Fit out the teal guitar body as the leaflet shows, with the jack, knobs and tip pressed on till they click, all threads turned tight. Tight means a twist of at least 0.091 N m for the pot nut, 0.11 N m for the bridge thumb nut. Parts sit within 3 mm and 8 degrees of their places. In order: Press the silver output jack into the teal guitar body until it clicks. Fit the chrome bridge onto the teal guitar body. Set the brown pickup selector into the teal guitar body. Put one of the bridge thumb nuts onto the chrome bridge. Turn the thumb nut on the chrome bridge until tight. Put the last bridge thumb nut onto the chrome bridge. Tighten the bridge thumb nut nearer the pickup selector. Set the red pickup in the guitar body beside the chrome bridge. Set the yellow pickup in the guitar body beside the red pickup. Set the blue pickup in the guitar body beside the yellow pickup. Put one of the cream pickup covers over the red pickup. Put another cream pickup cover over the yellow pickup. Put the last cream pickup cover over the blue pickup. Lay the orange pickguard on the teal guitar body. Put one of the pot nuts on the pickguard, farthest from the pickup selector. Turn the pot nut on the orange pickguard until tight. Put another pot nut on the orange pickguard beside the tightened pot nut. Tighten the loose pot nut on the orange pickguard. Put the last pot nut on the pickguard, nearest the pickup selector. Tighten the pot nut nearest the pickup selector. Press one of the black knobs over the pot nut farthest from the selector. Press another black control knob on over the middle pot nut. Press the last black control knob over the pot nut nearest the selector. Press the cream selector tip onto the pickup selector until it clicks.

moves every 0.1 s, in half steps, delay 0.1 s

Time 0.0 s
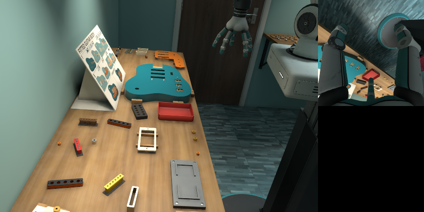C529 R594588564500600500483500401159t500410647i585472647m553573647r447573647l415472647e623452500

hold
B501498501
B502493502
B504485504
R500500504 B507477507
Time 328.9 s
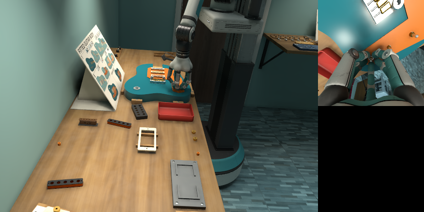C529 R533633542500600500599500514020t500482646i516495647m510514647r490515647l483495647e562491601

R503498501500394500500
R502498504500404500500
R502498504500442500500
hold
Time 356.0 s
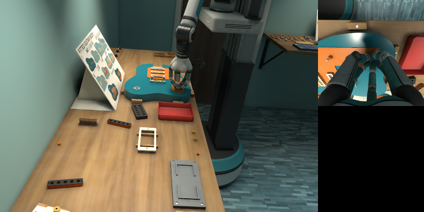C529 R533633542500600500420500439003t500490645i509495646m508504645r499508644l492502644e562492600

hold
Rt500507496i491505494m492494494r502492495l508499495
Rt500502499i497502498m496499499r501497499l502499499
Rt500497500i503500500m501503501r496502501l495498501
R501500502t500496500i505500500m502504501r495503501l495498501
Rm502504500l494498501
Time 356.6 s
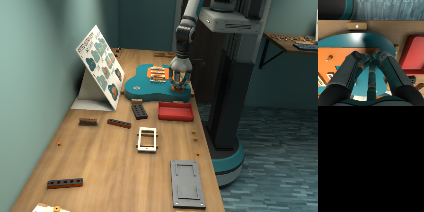C529 R533633542500600500420500440006t500488646i511494646m509506646r497509645l490500644e562492600

Rt500497501i504500501m502503501r498502501
Rt500496500i504499500m503504500r498503500l495498500
Rt500494501i506499501m503506501r496505501l494497501
Rr495504501l495497501
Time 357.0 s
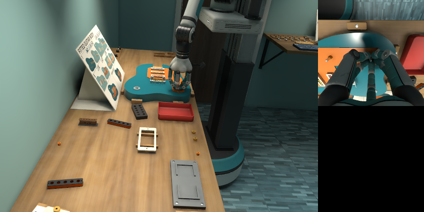C529 R533633542500600500420500440013t500485646i515494646m511510646r494511645l485498645e562492600

Rm501504500r496503501l497497501
R501496502i501500500m500502500l499498501
R502482504
R500466509
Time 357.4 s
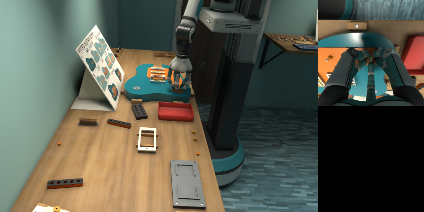C529 R533633542500600500420500440024t500480647i519494647m513515646r489516646l480494646e562491601

R475456534500496500500m499501500
R447454561500488500500l501500500
R424466582500480500500
R414482593500476500500
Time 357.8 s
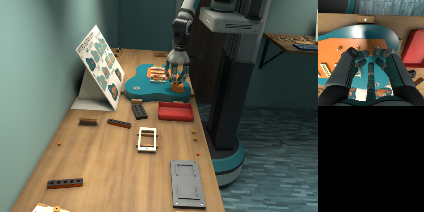C529 R527625548500600500423499437024t500480647i519494646m512516646r489516646l480494647e561485606

R409494596500472500500
R410498595501468502500
R411498596501466502500
R412498598503464501500
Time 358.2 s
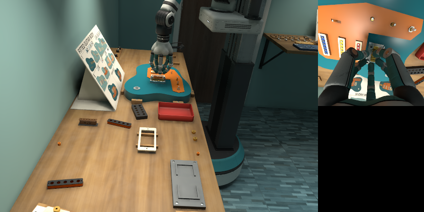C529 R506623570500600499440499420024t500480647i519494646m512516646r489516646l481494647e548481619

R410496597503462501500
R409498596501460502500
R410498597500460500500
R411498596500460500500
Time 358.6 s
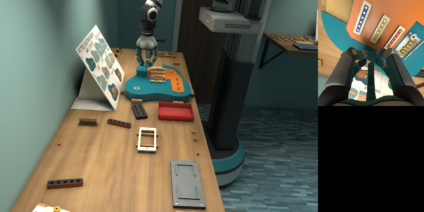C529 R486623590500600500464500407024t500480647i519494646m512516646r489516646l481494647e538482630

R411498596501462502500
R411498596501462502500
R411498596501462502500
R410498597501464502500
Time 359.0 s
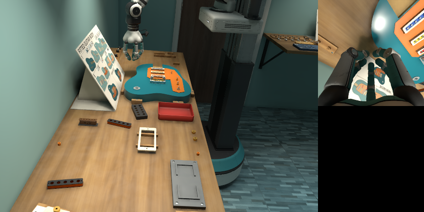C529 R467623611500600499492499400024t500480647i519494646m512516646r489516646l481494647e529486641

R410498597501468502500
R412502594501470502500
R418514588501474502500
R429526578501480502500
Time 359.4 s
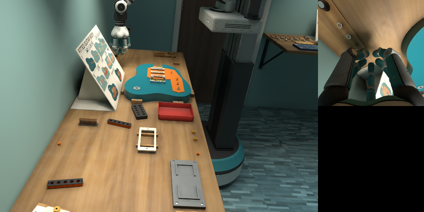C529 R449623628500600499513499401024t500480647i519494646m512516646r489516646l481494647e522492649

R454534553501486502500
R477534529501492502500
R494520510
hold
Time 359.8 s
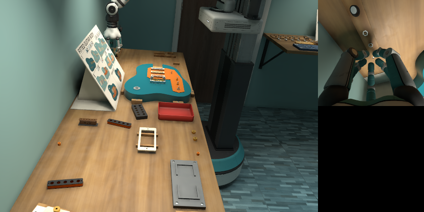C529 R438630640500600500525500403024t500480647i519494646m512516646r489516646l481494647e516502654

R503498501
hold
R502500504
R506510511
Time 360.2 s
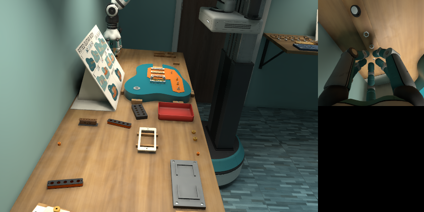C529 R438631640500600500525500403024t500480647i519494646m512516646r489516646l481494647e515503654

R511524517
R513536520
R512542518
R507536512
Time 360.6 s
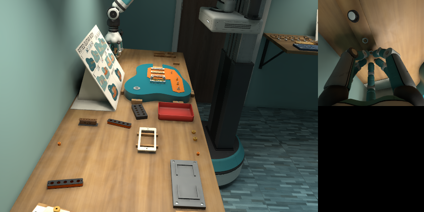C529 R440639644500600500525500403024t500480647i519494646m512516646r489516646l481494647e514506656

R503524505
R503510501
R503502501
hold
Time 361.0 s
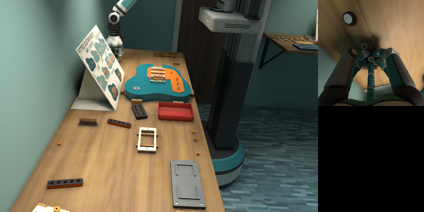C529 R440642644500600500525500403024t500480647i519494646m512516646r489516646l481494647e513509656

hold
Rt500504500i497501500m499498500r501498500l503501500
Rt500505500i496501500m498496500r502497500l505501500
Rt500505500i496501500r502496500l505501500
Rt500505500i495502500m497496500r502496500l505501500
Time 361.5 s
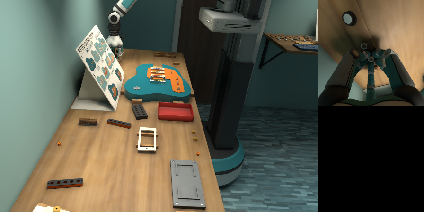C529 R440642644500600500525500403018t500484647i517494647m511514646r490514646l484495647e513509656

Rt500505500i495502500m497496500r503496500l505502500
Ri495502500m497496500r503496500l505502500
Rt500502499i498501499m498499499r501499499l502501499
Rt500505496i493502495m495494495r504494495l507502495
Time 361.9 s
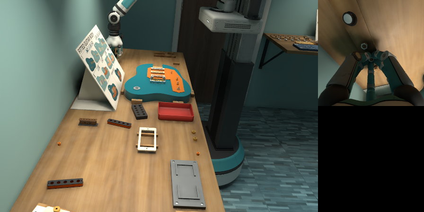C529 R440642644500600500525500403013t500487648i514496648m509512648r491512648l487496648e513509656

Rt500509494i488504492m492490492r507490492l512504492
Rt500511494i487504492m491488492r509488492l514505491
R501494502t500510495m491489492r509489492
R503486501m491490492
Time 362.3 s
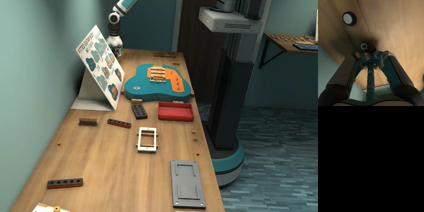C529 R440642644500600500525500403011t500488646i512496646m509510646r491510646l488496646e513509656

R503472501
R504452500500498500500
R517436489500490500500
R541430466499478498500
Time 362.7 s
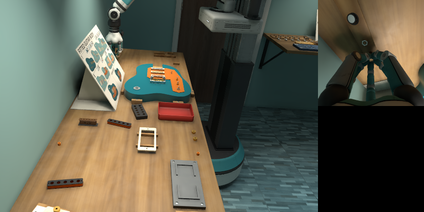C529 R440635643499600500526500403010t500488646i512496646m509510646r491510646l488496646e515504656

R562440443499466498500
R579460427500456500500
R588482420500450500500i489505493m489491492r510490492l513504492
R590494419500444500500
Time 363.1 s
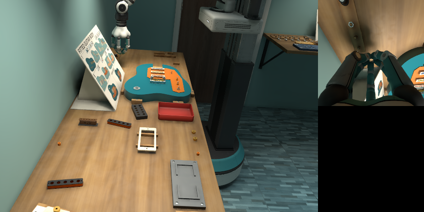C529 R454625630499600500551500414010t500488646i512496646m509510646r491510646l488496646e523490651

R590498419499440498500
R589498417499436498500
R591498416500434500500
R592498418500432500500
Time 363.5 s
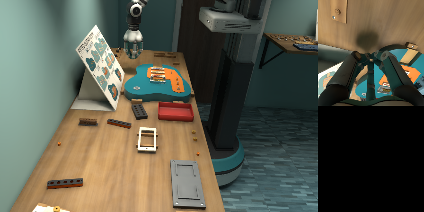C529 R476625610499600500587501450010t500489646i512496646m509511646r491510646l489496646e533482638

R592496418499430498500
R590498419499430498500
R589498417499430498500
R589498417499432498500t500508495i489505493m489490492r511491492l513503493
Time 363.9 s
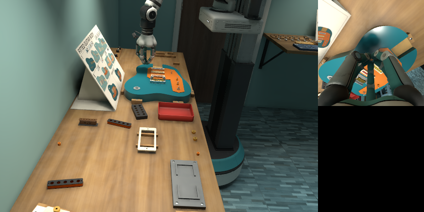C529 R493625595500600500600500494010t500489646i512496646m509511646r491510646l489496646e540479631

R590498419500434500500
R590498419498436501500
R590498419497440499500
R590498419499446498500
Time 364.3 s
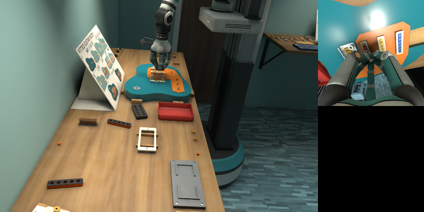C529 R514625574499600500589501546011t500488646i512496646m509511646r492511646l489496646e553478619

R587502421499454498500
R579506427499462498500
R564510442499472498500
R543514463499482498500m488491492
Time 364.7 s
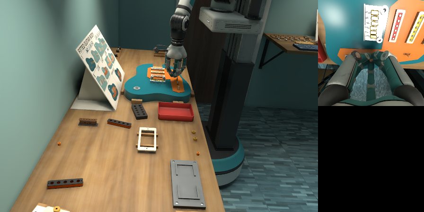C529 R531626559500600501572500570011t500488646i512496646m509511646r492511646l489496646e561480610

R524512482498490501500
R509506495
R503500501t500508496i490505494l512505493
R501498502499500498500
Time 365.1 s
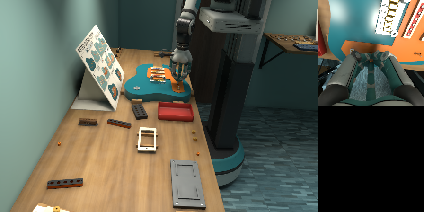C529 R533628556499600500568500573011t500488646i512497646m508512646r492511646l489496646e562482608

hold
hold
hold
R500508500500498500500
R497516499500496500500
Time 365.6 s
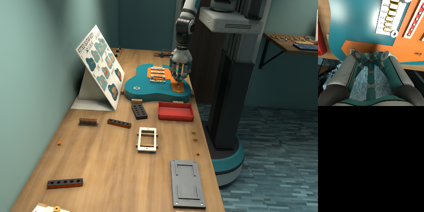C529 R533628556500600500568500573011t500488646i512497646m508512646r492511646l488496647e562482608

R498516501
R500508500
R501506502i490504494m489489491r511489491l512506492
R502504504
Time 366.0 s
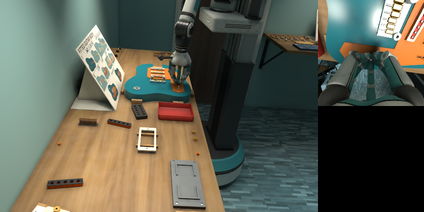C529 R533631555500600500567500574011t500488646i512497646m508512646r492511646l488496647e561485606

R502502504
hold
hold
hold
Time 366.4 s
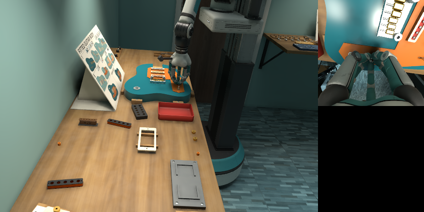C529 R533632556500600500567500574011t500489646i512497646m508511646r492511646l488497646e561485606

R502500504
R504502503
R502504504
R501502502
R501502502
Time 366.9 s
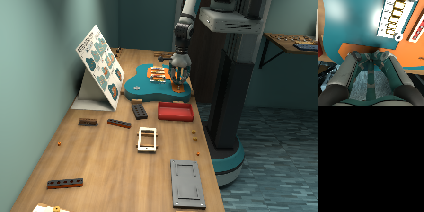C529 R533633556500600500567500574011t500489646i512497646m508511646r492511646l488497646e561485606

hold
R504500503
R505500502
R504500503
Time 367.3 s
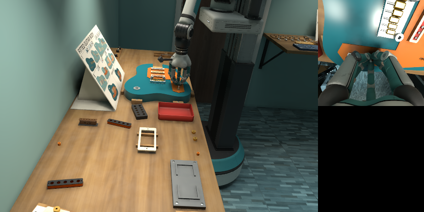C529 R533634556500600500567500574011t500489646i512497646m509511646r492511646l489497646e561486605

R502500504
hold
hold
Rt500507496i491504495m487490491r512489490l512504492
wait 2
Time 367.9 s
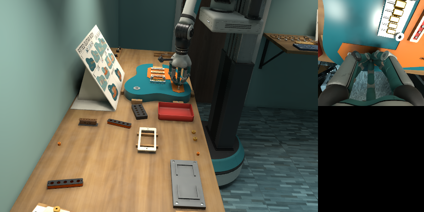C529 R533634556500600500567500574011t500489646i512497646m509511646r492511646l488497646e561486605

Rt500504498i495502497m493495496r506494496l506503497
R499500503t500501500i499500500m500499500r500500501l500501500
Rt500499500i501500500m500501500l499500500
Rm500501500r500501500
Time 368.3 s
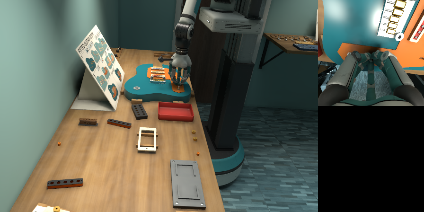C529 R533633556500600500567500574012t500488647i513496646m509512647r491512647l488497647e561486605

Rt500499499i501500499m500501499r500501499l500500499
Rt500499499m500501499r499501499l499500499
Rt500497500i503499500m502502500r498503500l497499500
Rt500497500i503499500m502503500r498503500
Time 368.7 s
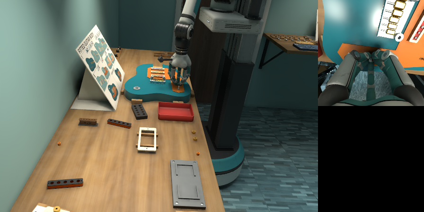C529 R533634556500600500567500574015t500486646i514496646m510513646r491513646l486496646e561486605

hold
R501498502t500498500r499502500
Rr500501500
R501496502i499500500m500500501r500499500
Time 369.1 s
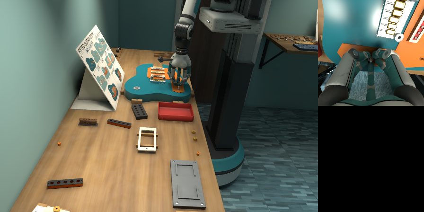C529 R533634556500600500567500574021t500483646i517495646m512515646r489515646l485495646e561486605

Rt500499501i500500501m499499501r501499501l498499501
Rt500502499i497501498m497497498r502497498l504501498
R502496504t500506497i492502495m494493495r505493495l509503495
Rt500499500i500499500m499500500r500500501l499499500
Rt500497502
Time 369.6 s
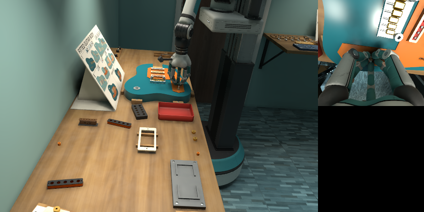C529 R533633556500600500567500574012t500486644i512496643m508511644r492511643l489496644e561485606

Ri504499503r498503503l494498503
hold
Ri501500501l499500501
hold
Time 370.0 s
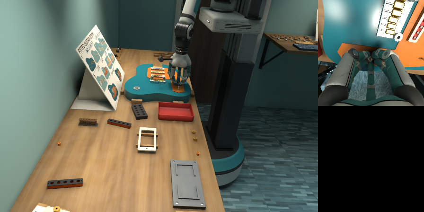C529 R533633556500600500567500574019t500482647i516495647m510514646r490514647l483494647e561485606

Rt500504500i497501500m499498500r502497500l503501500
R500498500499500503500t500506500i495502500m498496501r503496500l505502500
Rr503496500l505502500
R503500501t500506500i495502500m497496500r501499500l506502500
Rt500506500i495502500m496495499r500499499l502501499
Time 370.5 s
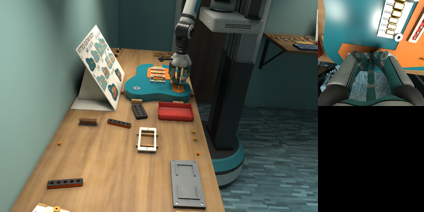C529 R533633556499600500567501574012t500487647i513496647m508511647r492512648l487496647e561485606

Rt500502499i498500499m498498499r501497499l503501499
Rt500504497i494501496m495494496r505492496l507502496
R502504504t500506495i491502494m494491493r507490494l511503494
R501504502500524500500i492502495m494492494l510503494
R501502502500564500500m495493495r505493495l509503495
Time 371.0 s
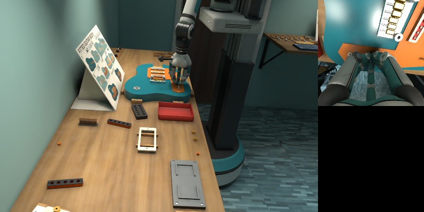C529 R533633556499600500567501574009t500489647i511497646m507510647r493511647l488496647e561485606

R501504502500594500500l506502496
R501506502499606498500t500505498i494503496m495494496r504494496l507502496
R501504502497608499500t500505497i492503495m494493495r504492495l508502495
R501504502500608500500t500506497i491504495m493492494r505491495l509502495
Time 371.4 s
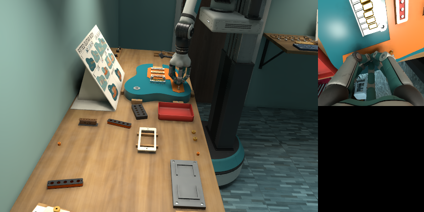C529 R533633556500600500597500524004t500491645i509496645m507507646r495509645l492498645e561485606

R501504502500608500500t500507496i490504494m492491493r506490494l510502494
R501506502500606500500
R501506502498606501500
R501506502498608501500
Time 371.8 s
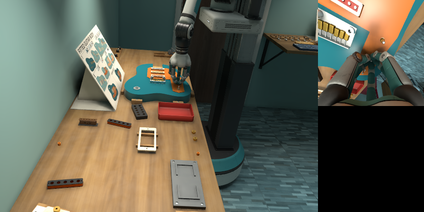C529 R533633556500600500581500441003t500492645i509496645m508507646r496508646l492498645e561485606

R501506502498608501500
R501506502500608500500
R501506502500608500500
R501506502498608501500
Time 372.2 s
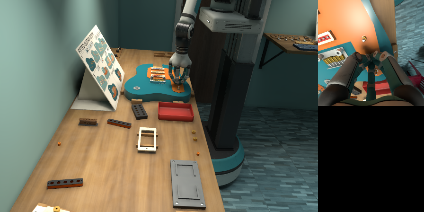C529 R533633556500600500516500401003t500492645i509496646m508507646r496508646l492499645e561485605

R501506502498606501500
R501506502498606501500
R501506502500608500500
R501504502500608500500
